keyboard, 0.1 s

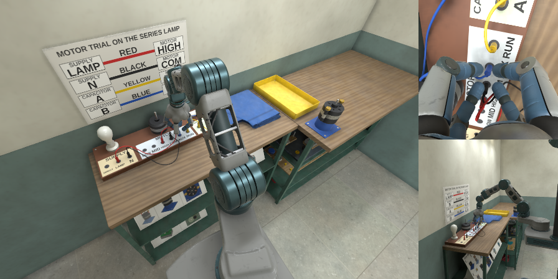R -144 670 677, -8 99 11, -7 10 -99, 27, tips 0 -24 157, 22 0 156, 0 22 156, -22 0 157. Base. Camera 750, 0 74 67, 100 0 0

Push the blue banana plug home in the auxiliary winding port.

> f6 w1 z4
